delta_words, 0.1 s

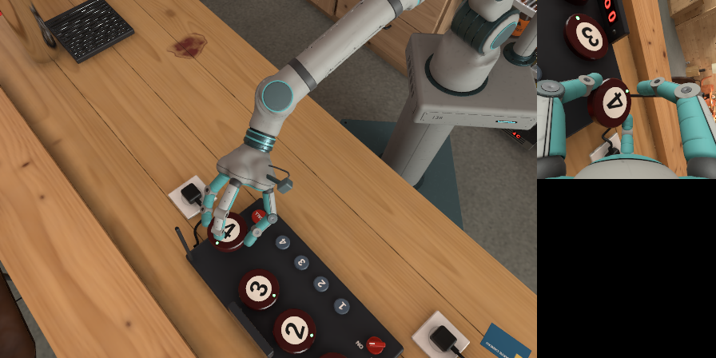R -86 815 324, -36 57 -74, -90 -41 12, 73, tips 0 -53 179, 26 14 174, -48 30 179. Camera 926, 0 88 48, 100 0 0

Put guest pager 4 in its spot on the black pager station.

R left 2 down 25 near 23 ccw 2 close 18t501522494i495498498m523474491
